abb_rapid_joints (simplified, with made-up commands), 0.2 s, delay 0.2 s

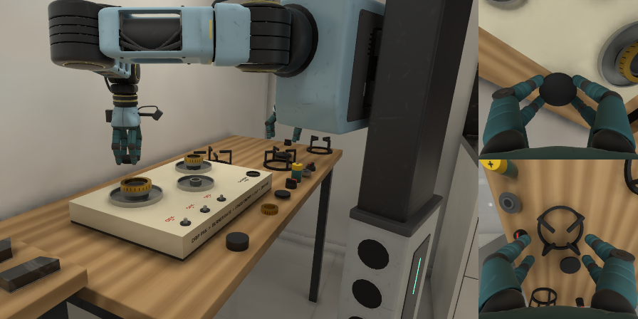R joints 75 77 -86 121 81 -83 28, 396 -307 115, 0 0 -100, 96 27 0, 78, tips 19 -47 131, 19 47 131, -19 47 131, -19 -47 131. L joints 89 51 -100 96 88 -80 5, 499 243 115, 0 0 -100, -77 64 0, 39, tips 19 27 130, 19 -28 131, -19 -28 131, -19 27 131. Torso joints 712. Base. Camera -288 666 361, 65 -71 -28, -73 -68 3
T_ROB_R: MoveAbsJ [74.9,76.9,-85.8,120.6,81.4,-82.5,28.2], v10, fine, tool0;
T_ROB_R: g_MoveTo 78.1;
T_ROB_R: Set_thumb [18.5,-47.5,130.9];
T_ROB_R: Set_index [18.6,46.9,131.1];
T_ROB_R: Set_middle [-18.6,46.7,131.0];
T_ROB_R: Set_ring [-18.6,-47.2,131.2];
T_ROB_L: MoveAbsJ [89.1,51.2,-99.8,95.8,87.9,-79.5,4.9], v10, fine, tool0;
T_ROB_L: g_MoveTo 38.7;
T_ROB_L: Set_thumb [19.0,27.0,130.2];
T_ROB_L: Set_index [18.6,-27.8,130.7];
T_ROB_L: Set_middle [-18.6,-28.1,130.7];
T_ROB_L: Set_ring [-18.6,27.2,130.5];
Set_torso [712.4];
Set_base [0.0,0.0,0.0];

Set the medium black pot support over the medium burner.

T_ROB_R: MoveAbsJ [74.9,77.0,-85.8,120.7,81.4,-82.5,28.2], v10, fine, tool0;
T_ROB_R: g_MoveTo 78.5;
T_ROB_R: Set_thumb [18.2,-47.6,130.7];
T_ROB_R: Set_index [18.6,47.5,131.0];
T_ROB_R: Set_middle [-18.6,47.5,130.9];
T_ROB_R: Set_ring [-18.6,-47.9,131.0];
T_ROB_L: MoveAbsJ [90.3,39.0,-98.0,100.6,88.7,-82.1,21.7], v300, fine, tool0;
T_ROB_L: g_MoveTo 23.9;
T_ROB_L: Set_thumb [18.6,9.9,124.8];
T_ROB_L: Set_index [18.6,-1.1,120.9];
T_ROB_L: Set_middle [-18.6,0.1,120.7];
T_ROB_L: Set_ring [-18.6,1.3,120.9];
Set_base [0.0,-0.1,0.0];
